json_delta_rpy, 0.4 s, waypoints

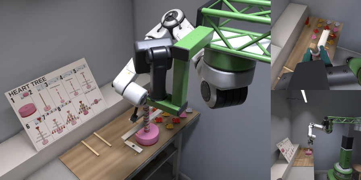R 688 -99 249, 26 -66 -70, -93 -37 0, 27. Base. Camera 169 640 962, 50 -64 -58, -81 -59 -4

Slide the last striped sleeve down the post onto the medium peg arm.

{"arm": {"position": {"x": -0.1, "y": -0.1, "z": -0.4}, "rotation": {"roll": 0.2, "pitch": 0.0, "yaw": 0.0}, "grip": 0.45}}
